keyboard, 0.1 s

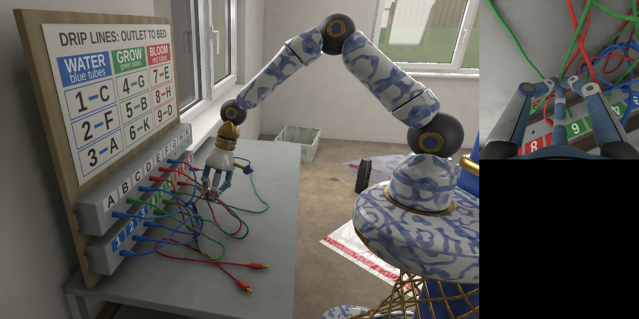R -79 461 783, -25 95 -18, -83 -31 -47, 1, tips 0 -8 147, 8 5 147, -5 6 148. Base. Camera 529, 0 40 92, 100 0 0

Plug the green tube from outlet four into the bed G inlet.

> r1 z15
